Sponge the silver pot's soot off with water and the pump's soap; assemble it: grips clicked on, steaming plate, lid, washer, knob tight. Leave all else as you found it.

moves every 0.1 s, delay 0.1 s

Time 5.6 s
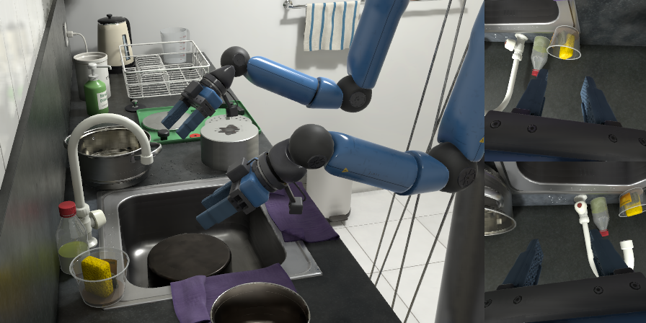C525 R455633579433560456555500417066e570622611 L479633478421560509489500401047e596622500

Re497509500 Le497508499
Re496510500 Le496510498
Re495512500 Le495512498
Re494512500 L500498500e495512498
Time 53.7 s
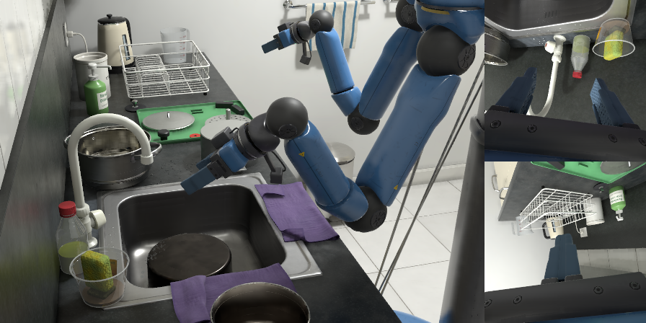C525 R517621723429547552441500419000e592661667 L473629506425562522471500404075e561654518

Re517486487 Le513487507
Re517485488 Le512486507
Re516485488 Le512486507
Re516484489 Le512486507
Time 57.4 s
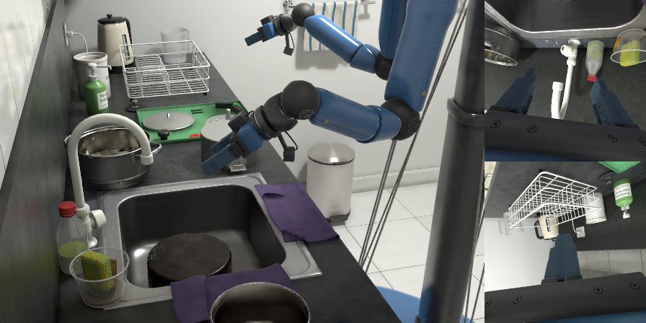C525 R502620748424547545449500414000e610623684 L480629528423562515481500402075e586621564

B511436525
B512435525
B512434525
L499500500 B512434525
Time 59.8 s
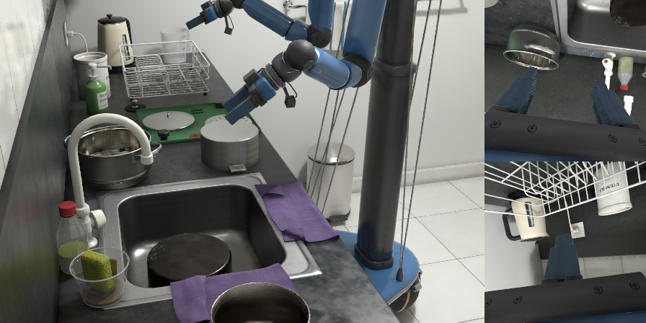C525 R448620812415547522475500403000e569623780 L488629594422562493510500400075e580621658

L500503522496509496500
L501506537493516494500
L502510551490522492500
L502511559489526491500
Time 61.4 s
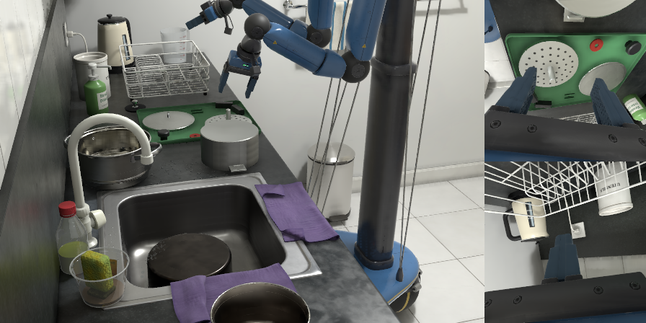C525 R447621813415547522475500403000e569623780 L492645684472593524404473491075e581623675

L502509556490530496500
L502508555491530496500
L502509555491529497500
L501513553491529497500
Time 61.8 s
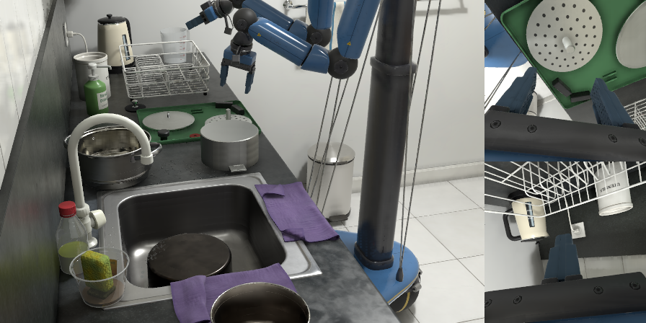C525 R447621813415547522475500403000e569623780 L493649709487598518410481539075e573621681

L501517549491529497500
L501525542491528497500
L501530534492526497500
L501526523495520498500
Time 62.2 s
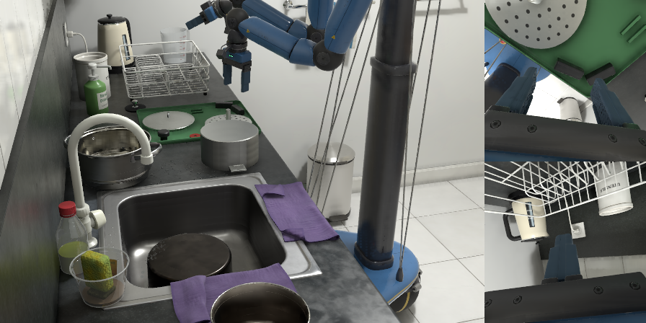C525 R447621813415547522475500403000e569623780 L493657731498600506435494576075e564617691

L500518514497513499500
L500509506
L500502501500501501500
hold
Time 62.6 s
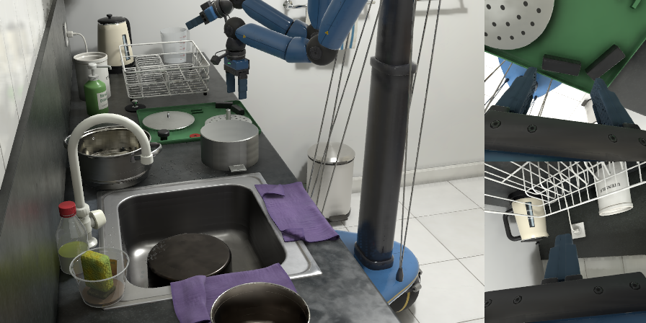C525 R447621813415547522475500403000e569623781 L494666738501600500453501588075e561615696

hold
hold
hold
L500500499
hold
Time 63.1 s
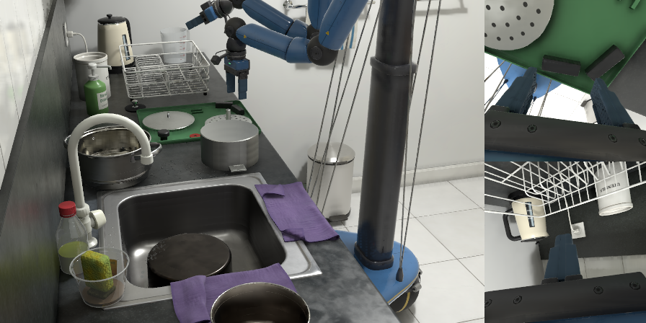C525 R447621813415547522475500403000e569623780 L494666738500600500453500588075e561615696

hold
hold
L500500500500496500460
L500501499500490500500
L500502499500482500500
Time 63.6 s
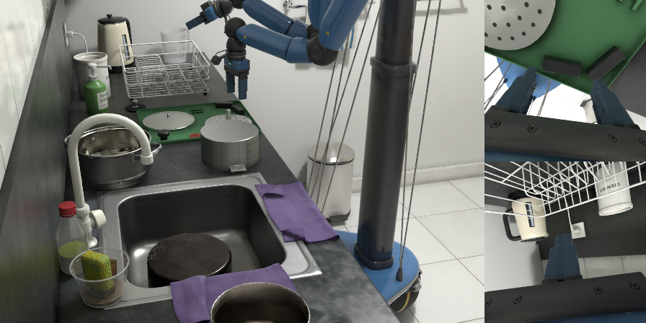C525 R447621813415547522475500403000e569623780 L494666738500600500451500587075e561615696

L501504499500476500500
L501504499500472500500
L501504499500471500500
L500504499500470500500
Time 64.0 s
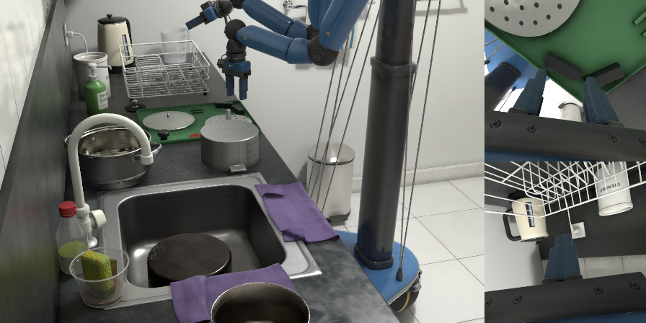C525 R447621813415547522475500403000e569623780 L494667737500600500425500566044e562615696

L500504500500470500500
L500503500500470500500
L501504499500470500500
L501504499500470500500
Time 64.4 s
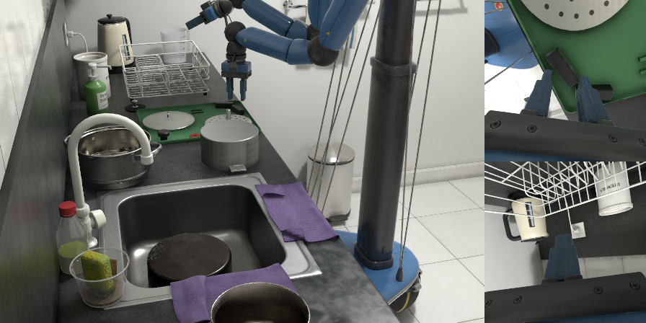C525 R447621813415547522475500403000e569623780 L494669737500600500403500525035e562615695

L500504499500471500500
L500504499500471500500
L500504499500472500500
L501506500500477500500
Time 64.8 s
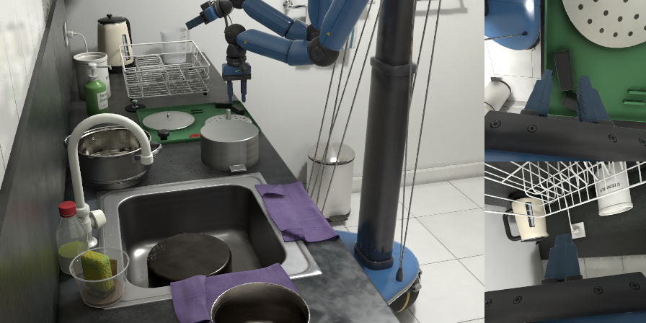C525 R447621813415547522475500403000e569623780 L494671737500600500402500480035e562616695

L501509500500484500500
L500511500500491500500
L500511500
L500509500
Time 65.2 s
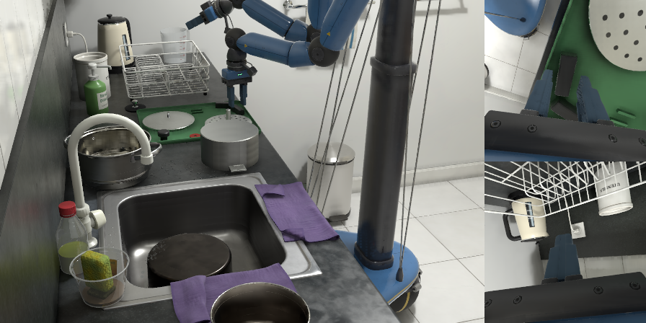C525 R447621813415547522475500403000e569623780 L494675737500600500411500455035e562616695

L500506500500500500464
hold
hold
hold
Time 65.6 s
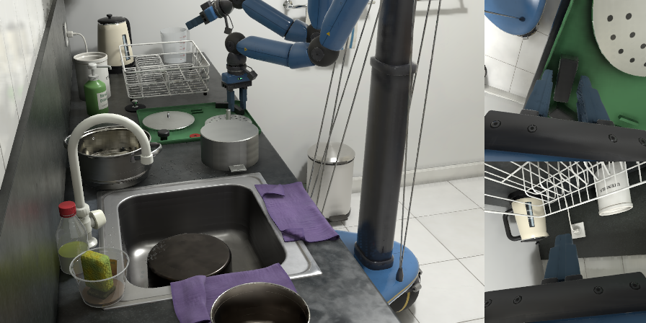C525 R447621813415547522475500403000e569623780 L494678737500600500411500454035e562616695

hold
hold
hold
L500496500
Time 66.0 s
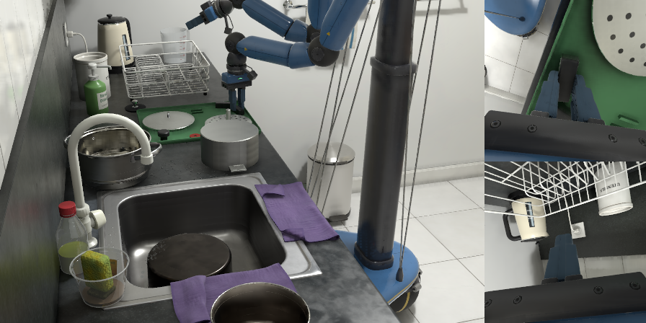C525 R447621813415547522475500403000e569623780 L494678737500600500411500454021e562616695

L500490500
L499484499500498500500
L497482498500495500500
L494486496500490500500
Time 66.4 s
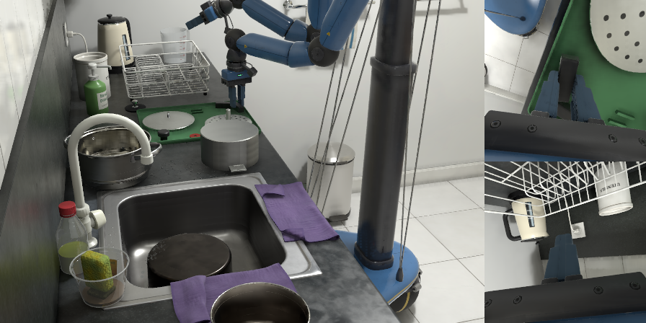C525 R447621813415547522475500403000e569623780 L494674736500600500412500453021e562616695

L491493494500485500500
L491504494500485500500
L493512496500489500500
L497515498500494500500
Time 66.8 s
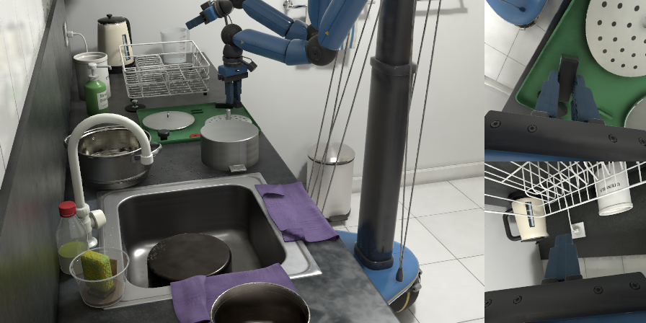C525 R447621813415547522475500403000e569623781 L490671734500600500422500437021e560615695

L499514499
L500510500
L501506500500500500515
hold
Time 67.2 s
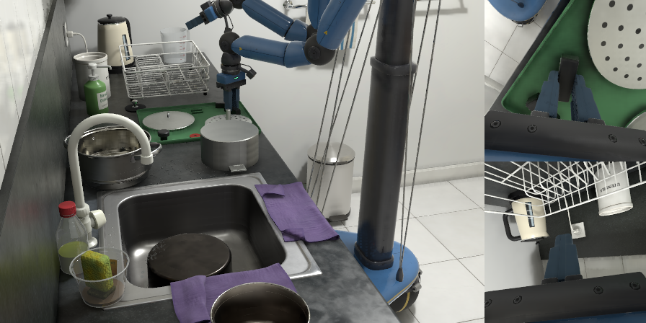C525 R447621813415547522475500403000e569623780 L489677734500600500426500433021e559614695

hold
hold
hold
hold
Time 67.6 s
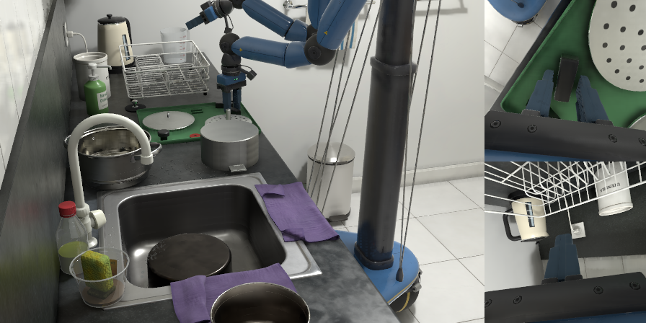C525 R447621813415547522475500403000e569623780 L490678734501600500426500433036e559615695

L500499500
L500494500500501501500
L500489500500503501540
L500486500500508500540
L500486500500515499540
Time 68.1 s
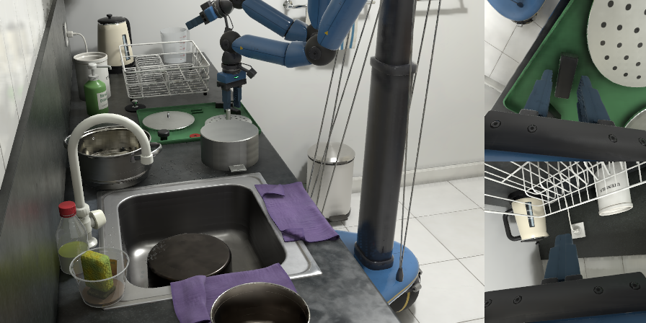C525 R447621813415547522475500403000e569623780 L490675734500600500424500435036e560615695

L500489500500522500540
L500493500500527500528
L500496500500529500500
L500496501500529500500
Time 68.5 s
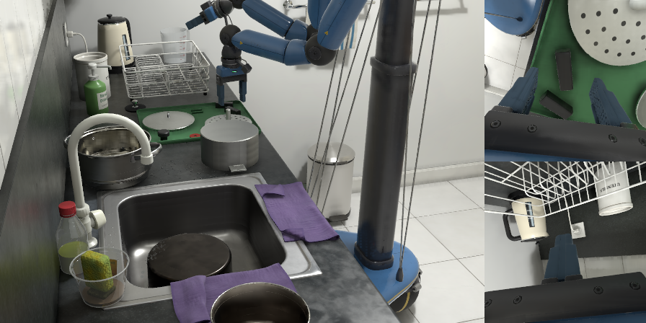C525 R447621813415547522475500403000e569623780 L490671734500600500408500462078e559615695

L500496500500529500500
L500495500500529500500
L500495500500530500500
L500496500500530500500
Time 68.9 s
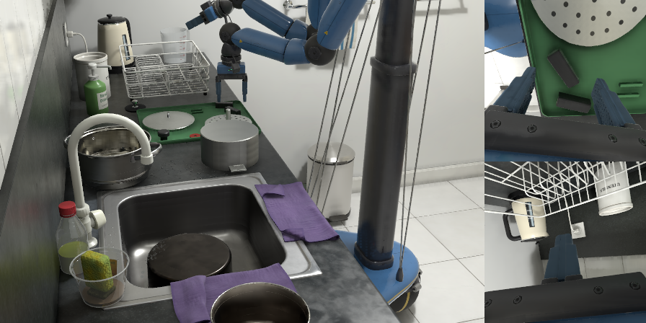C525 R447621813415547522475500403000e569623780 L489669734500600500400500506078e559615695

L500496500500529500500
L500496500500529500500
L500496500500528500500
L501496500500526500500
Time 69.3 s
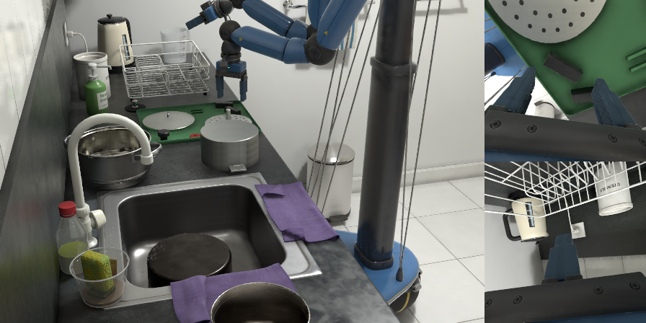C525 R447621813415547522475500403000e569623780 L489667734500600500413500549078e559615695

L501497500500520500500
L500498500500512500500
L500499500500506500500
hold
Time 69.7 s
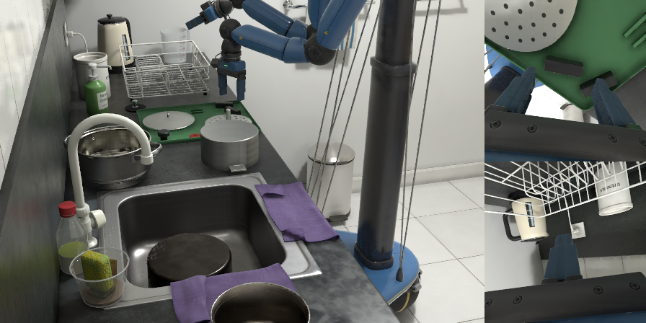C525 R447621813415547522475500403000e569623780 L489666734500600500432500573078e559615695

hold
L501504500500499500497
L501510500
L501516500
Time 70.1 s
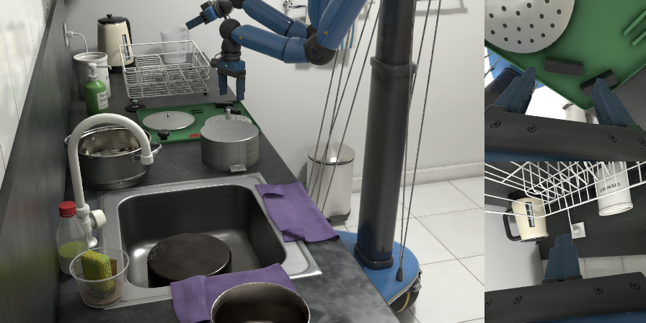C525 R447621813415547522475500403000e569623780 L490667734500600500433500574078e559615695

L501520500
L501519500
L500516500
L500514500
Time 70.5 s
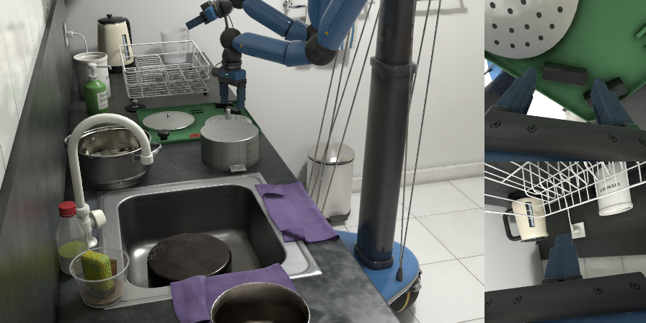C525 R447621813415547522475500403000e569623780 L490675734500600500433500574075e560615695

L500512500
L500509500
L500505500500500500460
L500502500500500500460
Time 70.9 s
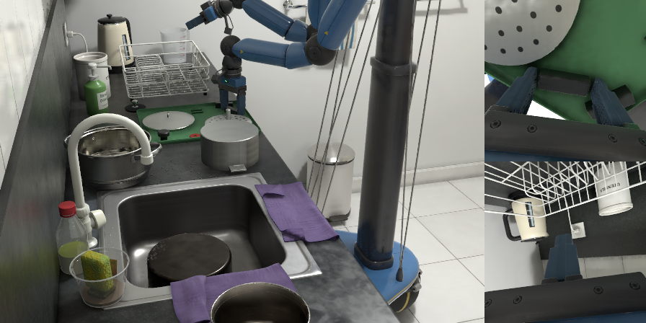C525 R447621813415547522475500403000e569623780 L490680734500600500433500574075e560615695

L500500500500500500460
hold
L501500500500500500460
L501500500500500500490
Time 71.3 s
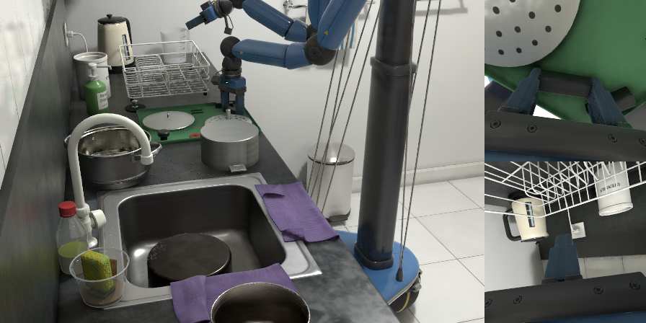C525 R447621813415547522475500403000e569623780 L490681734500600500433500574063e559615695

R501500499500500500540 L500499500500500500490
R503503494502497497540 L500493500500500500490
R506507487504493493540 L500485499
R511513478507489489540 L501473493500498500500
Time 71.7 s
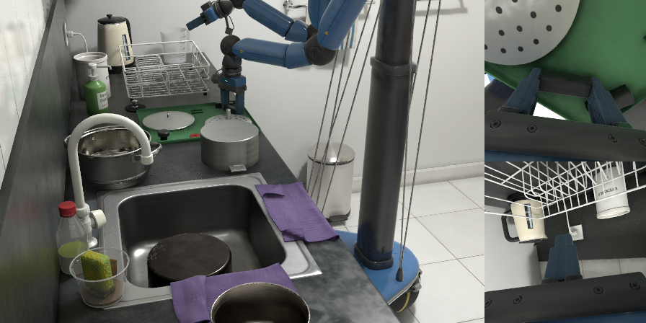C525 R448622811416550520479503402005e569623780 L490679734500600500433500574063e560615695

R516518469509484485540 L501462485500495500500
R519521464510481482540 L502456475500491500500
R520522463511480482529 L502456465500487500500
R520522463511478482500 L502464456500486501500
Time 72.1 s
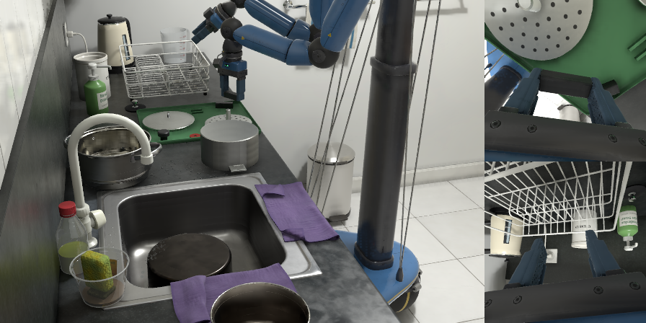C525 R455630797426567509506519402062e571623780 L490662726499600500426499567063e562616692

R519521463510478482500 L502474450501486502500
R519521464510477483500 L502486443501485503500
R520521465510477484500 L502496439500485504500
R520520465509477484500 L503500437500485503500
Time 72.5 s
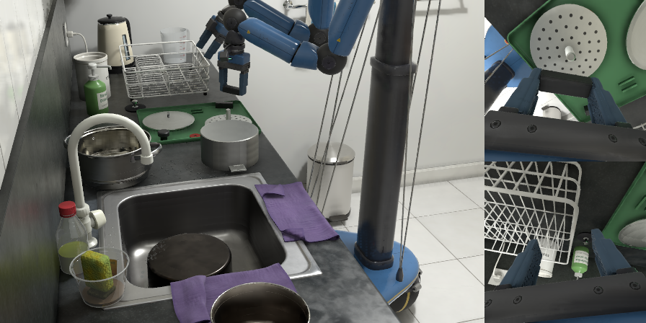C525 R464640781445583498544528415070e570623781 L491652703495600502413495549063e566619684

R520520466509476484500 L504500436499485501500
R520520467508476485500 L504500436499486500500
R520521468508476485500 L503500437499486500500
R518523470508475485500 L503500437499485500500
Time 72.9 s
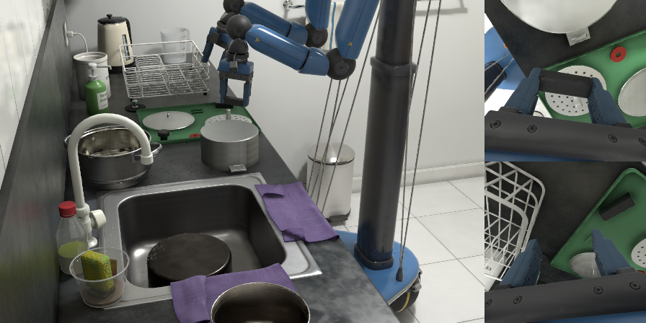C525 R473649766468594495577523441070e566623780 L492652675493600500404493528063e571621676

R517526473507475485500 L503500437499485499500
R515527476506476486500 L504500436499485498500
R514527480505478487500 L504500436500486498500
R510521486503484490500 L504500436500486498500
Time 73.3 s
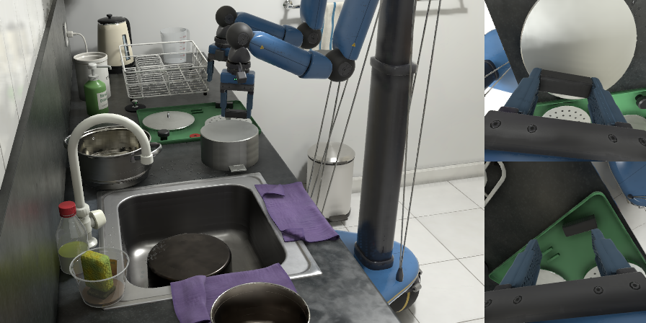C525 R480661754491600498597508477070e560623778 L494652647495600499400495506063e570620670

R506513491502490493500 L504500437500485498500
R503505496501495497500 L504502441501486497500
R502501499 L503504448501488497500
R501500500500500500500 L502510464500491498500
